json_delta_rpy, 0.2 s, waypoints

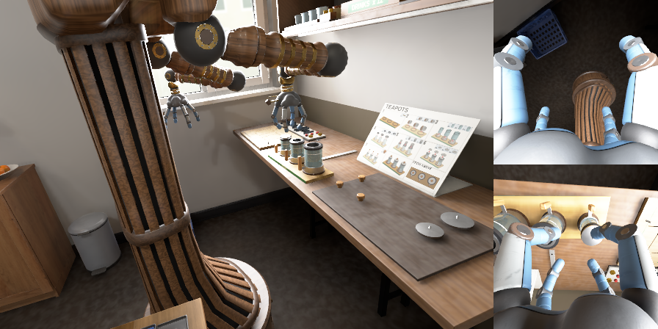R 659 135 188, 1 0 -100, 83 56 1, 84, tips 0 -52 179, 51 0 179, 0 51 179, -51 0 179. L 267 688 209, 0 0 -100, 100 7 0, 195, tips 0 110 179, 110 0 179, 0 -110 179, -110 0 179. Base. Camera -200 -908 570, 45 80 -39, 84 -52 -12

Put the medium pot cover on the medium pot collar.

{"right": {"position": {"x": -7.6, "y": -52.4, "z": 7.5}, "rotation": {"roll": -0.2, "pitch": 0.6, "yaw": -0.1}, "thumb": {"thumb_x": 0.0, "thumb_y": -0.3, "thumb_z": 0.0}, "index": {"index_x": 0.4, "index_y": 0.1, "index_z": -0.1}, "middle": {"middle_x": -0.1, "middle_y": 0.4, "middle_z": -0.1}, "ring": {"ring_x": -0.4, "ring_y": 0.0, "ring_z": -0.1}}, "left": {"position": {"x": 0.1, "y": -0.6, "z": 0.1}, "rotation": {"roll": 0.1, "pitch": 0.0, "yaw": 0.0}}}
